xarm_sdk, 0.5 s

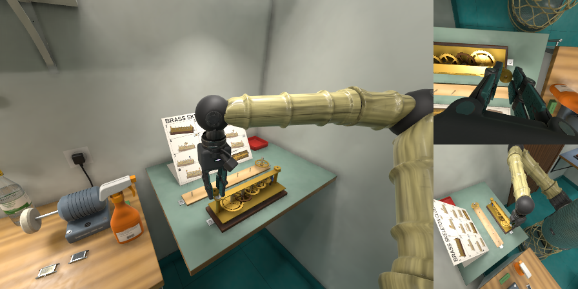R 520 -123 999, 1 -1 -100, -6 100 -1, 23. Base. Camera 138 -25 1350, 86 -24 -46, -27 -96 0
arm.set_servo_cartesian([519.7, -123.2, 998.8, -179.5, 0.3, -176.8])
arm.set_gripper_position(177)
base.move(0.0, 0.0, 0.0)

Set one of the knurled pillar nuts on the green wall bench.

arm.set_servo_cartesian([485.7, -80.9, 993.4, -179.8, 0.4, -230.9])
arm.set_gripper_position(110)
base.move(0.1, 0.0, 0.0)
